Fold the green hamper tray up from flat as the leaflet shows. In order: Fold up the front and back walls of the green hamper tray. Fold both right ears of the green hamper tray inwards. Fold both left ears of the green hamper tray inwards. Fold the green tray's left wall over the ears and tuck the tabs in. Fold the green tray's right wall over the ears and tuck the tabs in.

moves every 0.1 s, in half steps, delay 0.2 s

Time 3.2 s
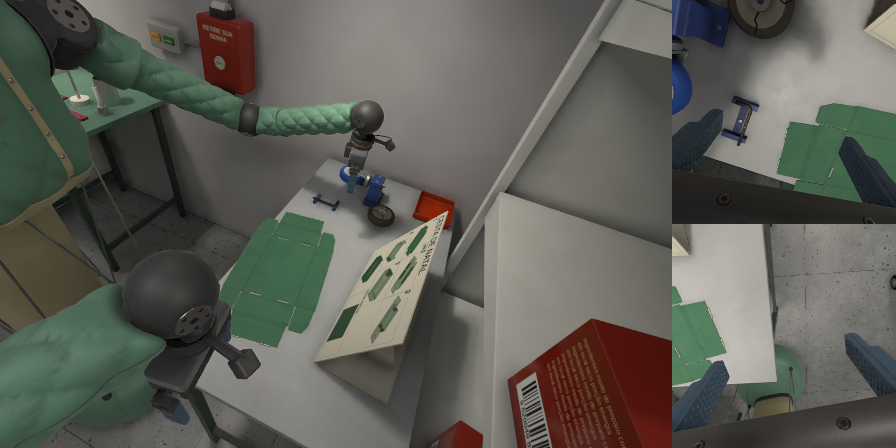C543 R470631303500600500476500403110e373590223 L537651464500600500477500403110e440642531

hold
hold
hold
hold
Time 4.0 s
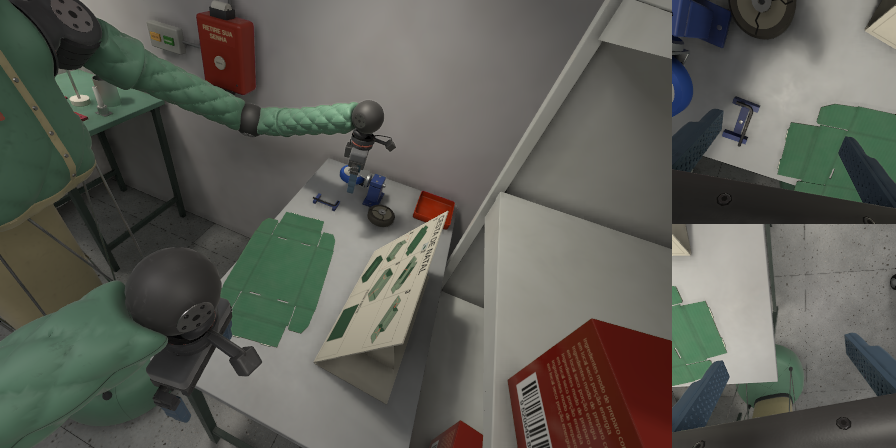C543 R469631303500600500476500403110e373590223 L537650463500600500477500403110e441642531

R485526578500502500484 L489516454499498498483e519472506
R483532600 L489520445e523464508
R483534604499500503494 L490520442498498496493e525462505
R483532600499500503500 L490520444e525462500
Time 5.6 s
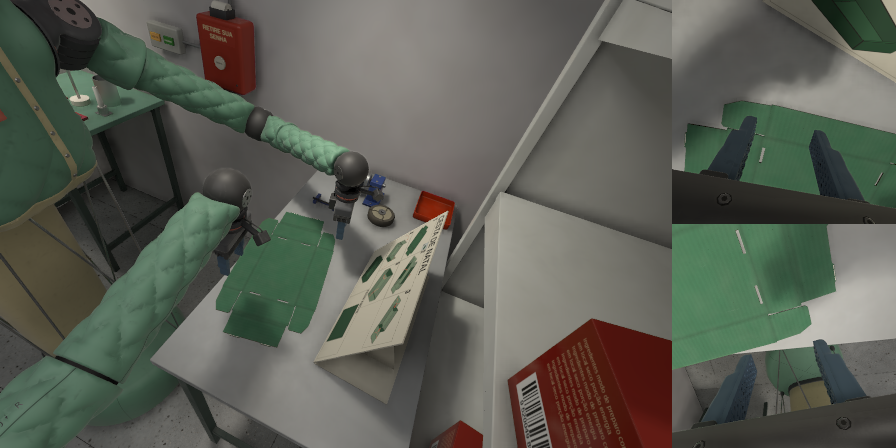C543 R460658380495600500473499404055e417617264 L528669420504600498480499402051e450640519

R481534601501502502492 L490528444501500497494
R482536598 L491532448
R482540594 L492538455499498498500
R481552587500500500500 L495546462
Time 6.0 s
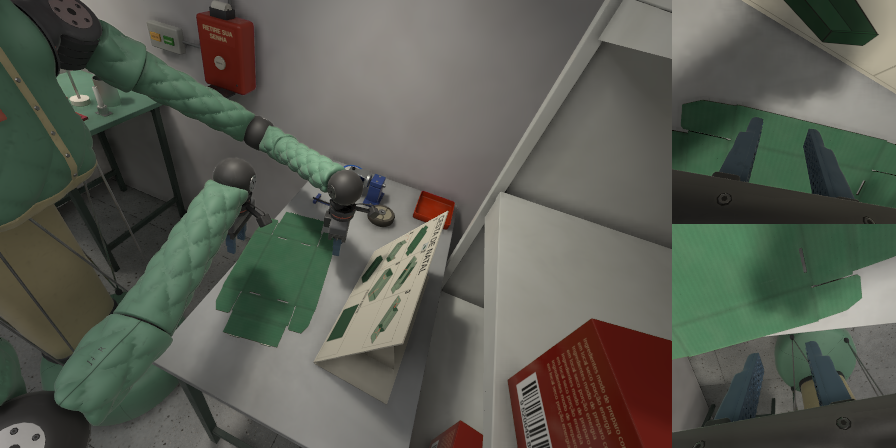C543 R457666402494600500472498404041e427624282 L526676408506600498481499402040e451645511

R482556573e507546569 L498548471e501514472
R487538543e499534541 L498530483e501508481
R494514514e499514514
hold
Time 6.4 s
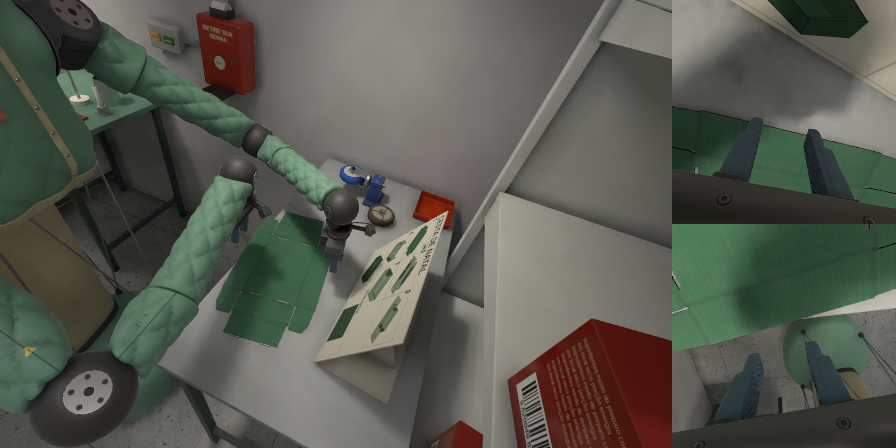C543 R454677417493600499472498404041e430631295 L526685402506600497482498402040e450648506

hold
hold
hold
R497496499 L497496499
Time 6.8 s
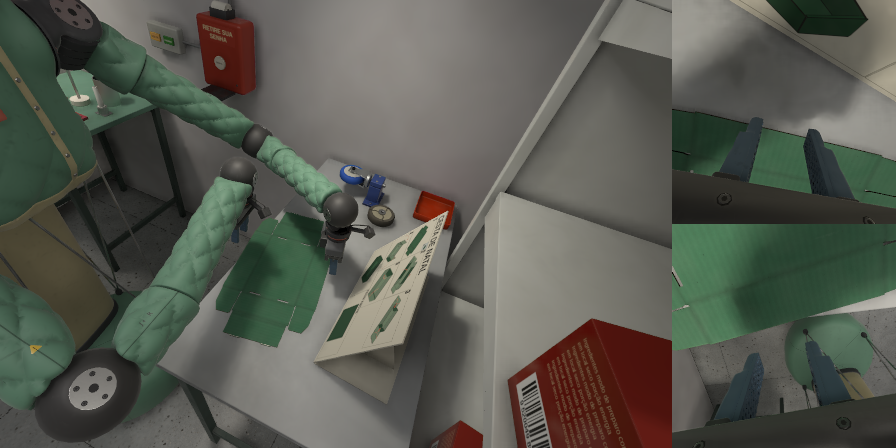C543 R454677417494600500472498404041e430631295 L526685402506600497482498402040e450648506

R496494497 L496494500
hold
hold
hold
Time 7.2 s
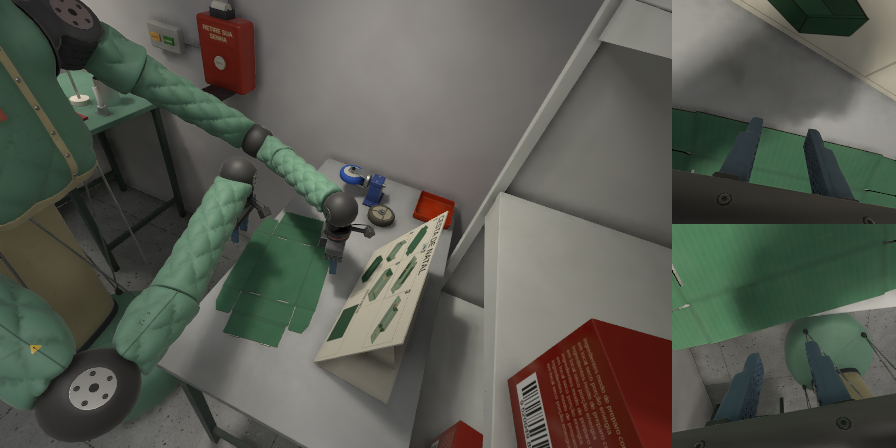C543 R454677417494600500472498404041e430631295 L525685402506600497482498402040e450648506

R487536505501500502500 L497522495
R479574511 L496544493
R478582510 L497550495500498500500
R488560504 L501532497
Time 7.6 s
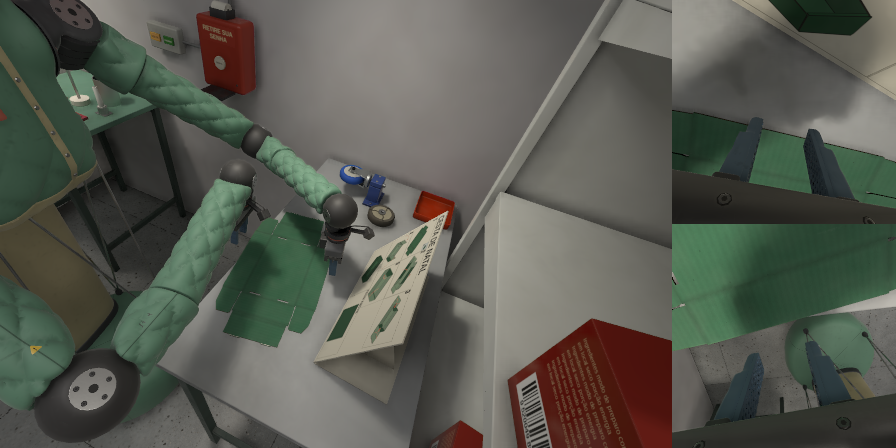C543 R452685418492600500472498404041e428635296 L525690402506600497482498402040e449650505

R491542500 L501522497
R495526498 L498514496
R496512497 L499506498
hold
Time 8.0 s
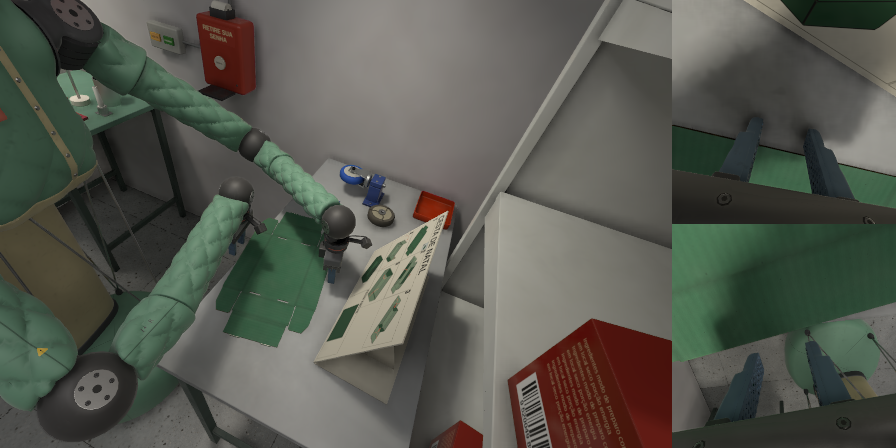C543 R450695419493600500472498404041e426639297 L526695401506600497483498402040e448652505

hold
hold
R508496498 L490502498
R514494497 L484498500
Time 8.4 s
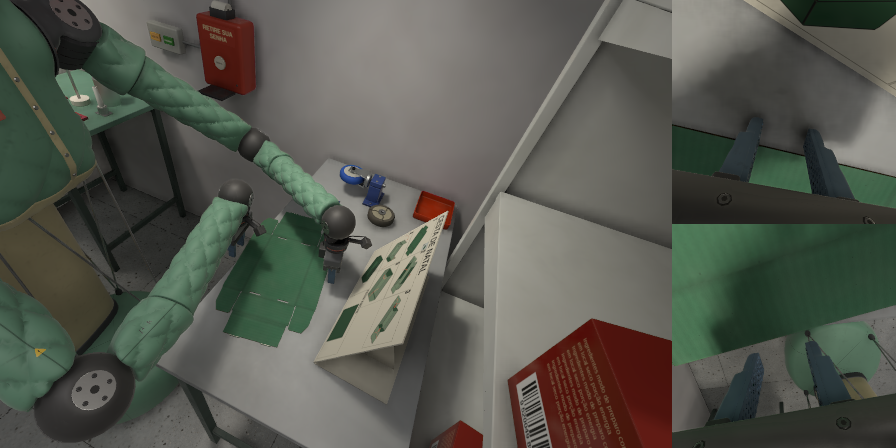C543 R450695419493600500472498404041e425639297 L526695401506600498483499402040e448652504

R514494497 L480496501
R507494496502500499500 L482496500500500500500
R503492496510500497500e486510487 L488494499508498498500
R504490495519502492500 L490492498519498497500
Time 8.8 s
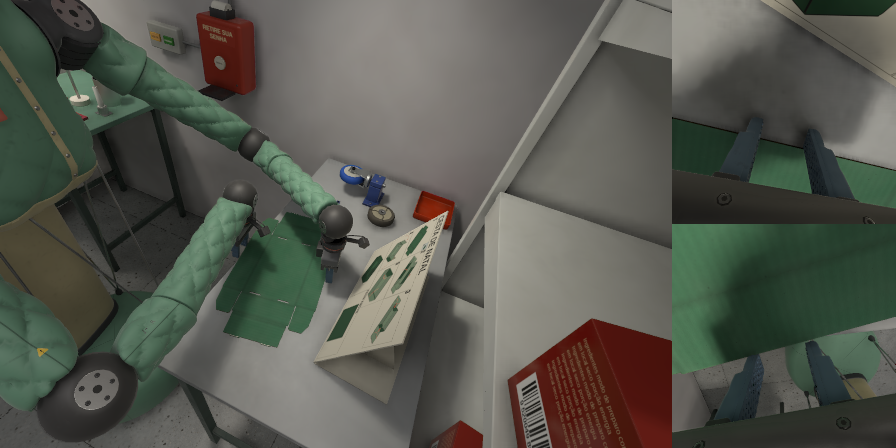C543 R453695419492600501473499404041e426639297 L524695402507600498482499402040e447652506

R506490494526504493500 L492488498527498495500
R506488494528502494500 L492488498530498493500
R506488494522494499500 L490490498520506491500
R507492496511486503500 L491494500508514494500
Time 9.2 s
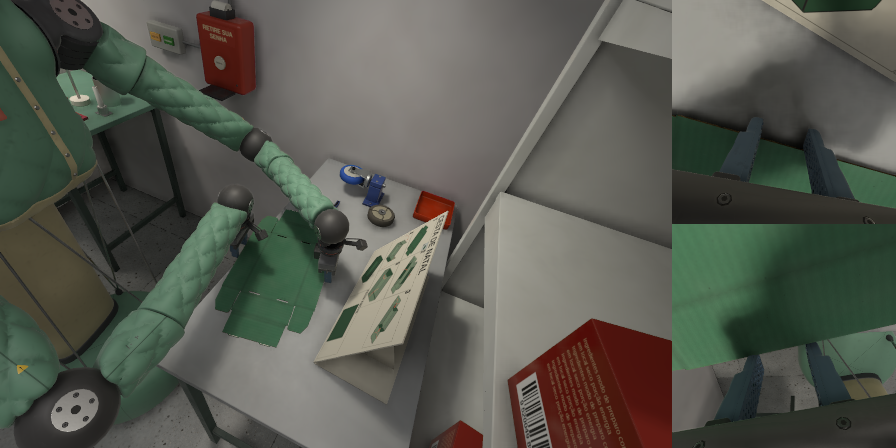C543 R453694419495598517473515405041e419642289 L523694402512598513483515403040e451650502

L491496505501512497500
R506496499500496500500
hold
hold
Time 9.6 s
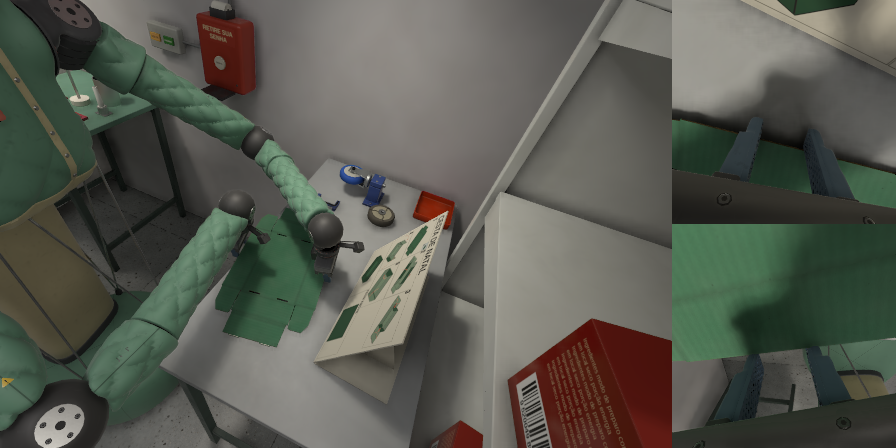C543 R453693419491597521478519404041e419642288 L523693402517597515477518404040e451648503

R512490493492498502500 L485490497491502500500
R517484493482498505500 L481484499482504500500e486502525
R520478496477498499500 L478482505480504509500
R522476495476500490500 L476480506484502517500
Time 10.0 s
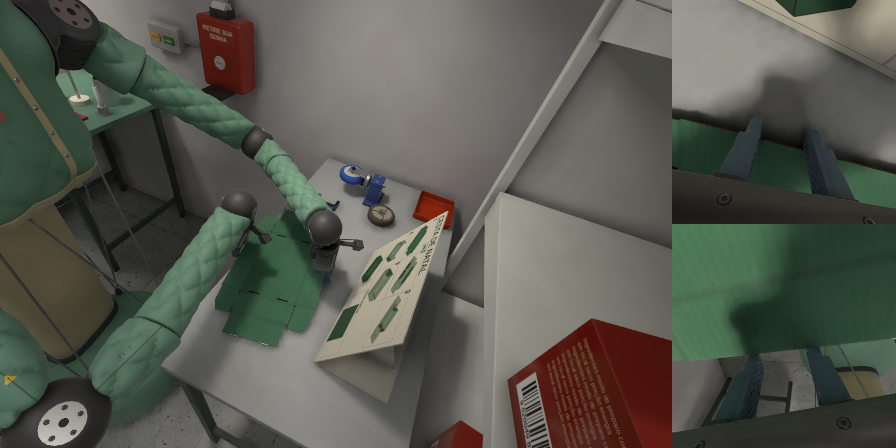C543 R453692418487598516478513403041e421640290 L523691401519598508478512403040e450649506

R526472493480500484500 L472478503490500524500
R527472490484502479500 L470478500493500524500
R530476488490502481500 L467480502498500522500
R535480488494500485500 L461482503500500516500
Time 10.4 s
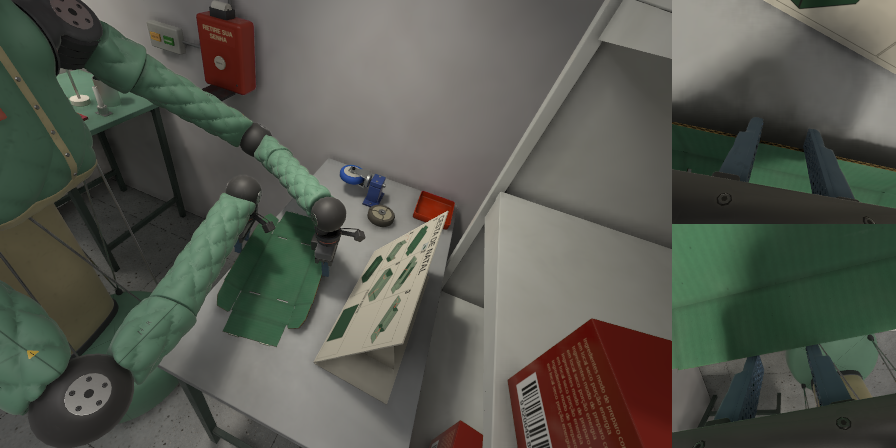C543 R456687418494600503478502403041e428634295 L520687403507600499478501403040e449649508

R541482487 L455484506
R544486488497500495500 L454490507501500506500
R544492490497500495500 L455494508
R540496490497500490500e506492503 L456496507501500506500
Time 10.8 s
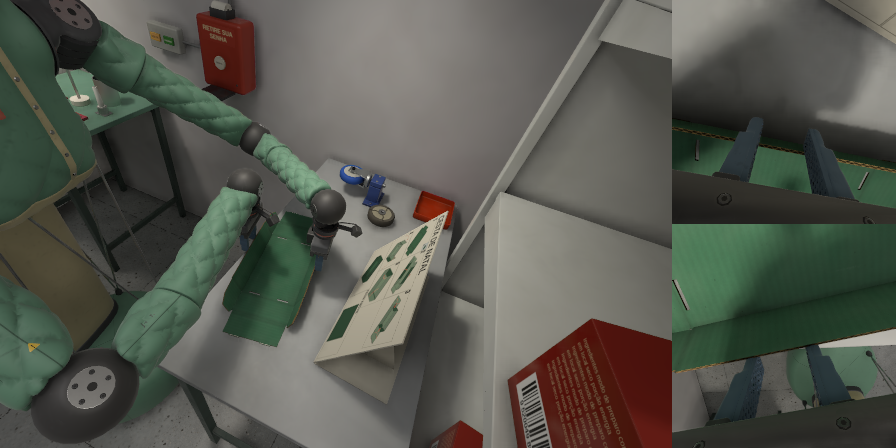C543 R463684416500600500478500403041e430629295 L513684404501600499478500403040e447649510

R536502490496500480500e503496501 L458500506503500510500e499496507
R532506492496500471500 L462504505502500512500e507488505
R528510492494500467500 L466506504503500514500e511486503
R523512492493500465500 L471510504504502516500e511488499
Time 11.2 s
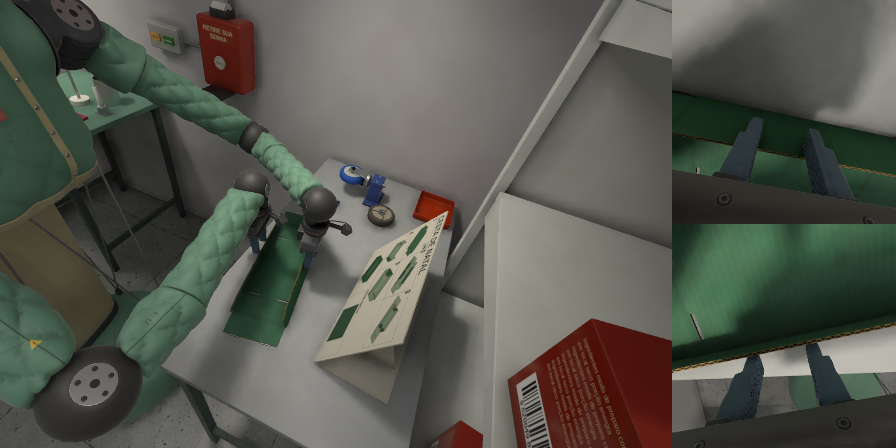C543 R471684414512599497478500403041e431627294 L506684406496600501478500402040e446648514

R518512495494500467500 L480510504503500514500e513486495
R513508495495500473500 L486510503502500512500e513486495
R508506498496500484500 L489506501502500508500e511490494
R502502499500500496500 L496500500e508494494
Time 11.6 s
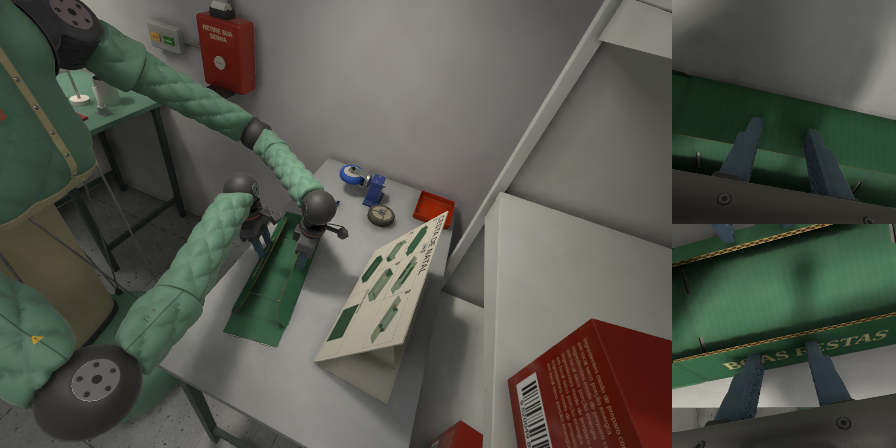C543 R475687413532594493478500403041e432626295 L502686407486599503478500403040e448645515

R489492501504500512500 L505492497500500496500e513484500
R476482502506500524500 L518484495499500489500e516480500
R468480504505500531500 L528482494497500486500e513484495
R460482506507500535500 L536484492497500486500
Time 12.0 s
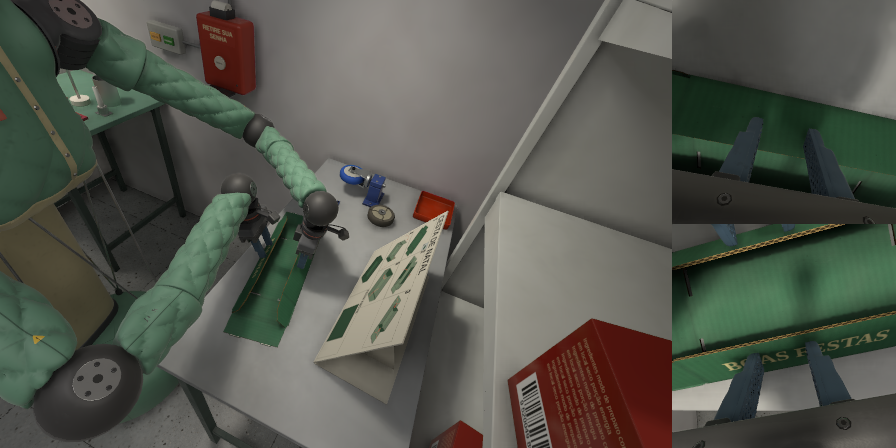C543 R473686414527596494478500403041e432627294 L504685406488599503478500403040e450642516

R447490510507500535500 L548492488497500486500
R438496511505500531500 L556496486497500486500
R440494511504500520500 L554492487
R450488508 L546486489500500496500
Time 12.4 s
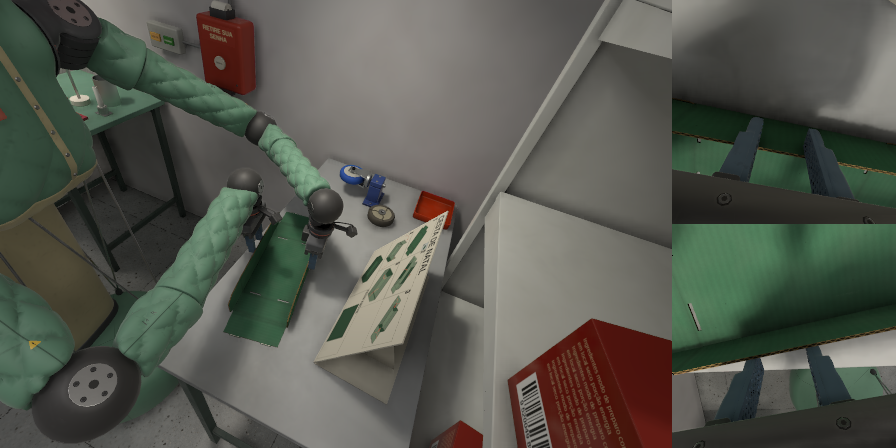C543 R463684416504600499478500403041e430629295 L513684404498600500478499403040e452640513

R469490505 L526488493
R487494500 L507494496
hold
L497496499
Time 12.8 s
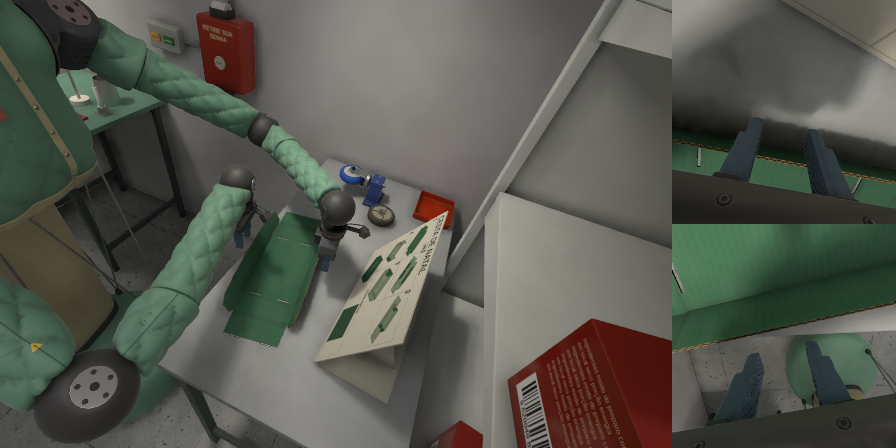C543 R457683418500600500478500403041e430630295 L520683403500600500478500403040e455639510

L497496499
hold
hold
L498496496
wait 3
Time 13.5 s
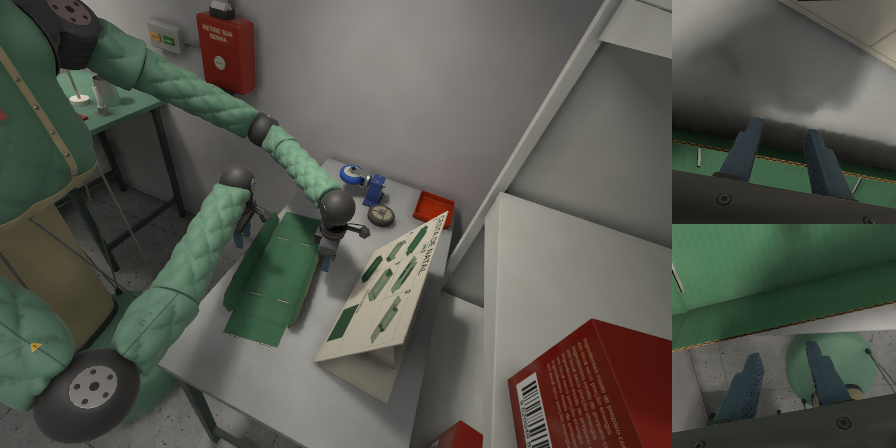C543 R457683417500600500478500403041e430630295 L520683402500600500478500403040e455639510

R504476478500526500514 L484476517500530500517
R510458454500550500524e482506466 L471458538500558500529
R509462441500560500500e471512454 L463458554499570498500
R506480438500560500510e467518454 L459478556500572500534
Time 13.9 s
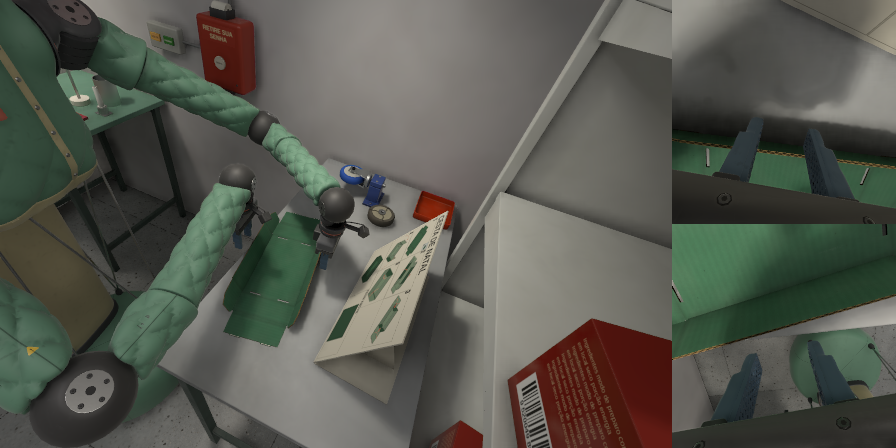C543 R458678413500600500461500408065e428631291 L517679406500600500458500409046e455636515

R504492435500562500500e461520453 L457492559502572499500
R503500433500562500510e458522452 L457500559500572500511
R502504431500562500500e457522453 L456502562501572502500
R501502434500562500510e456522456 L454502563501572502511
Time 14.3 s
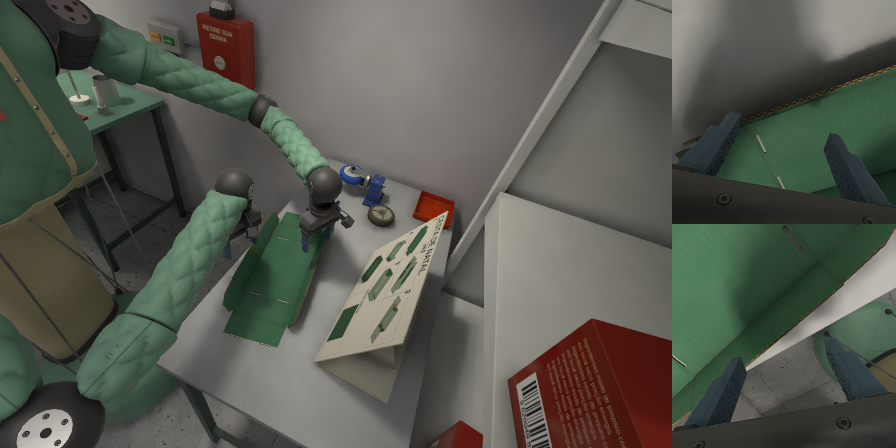C543 R459676400500600500425500434085e420635281 L509676419501600500418500442091e450629531

R499502435500560500500e455520458 L455502560500570500500
R501502434499560498510e456518460 L453502561500572500506
R501502434499560498500 L455502560500570500500
R501502434500560500505 L458510557500566500500
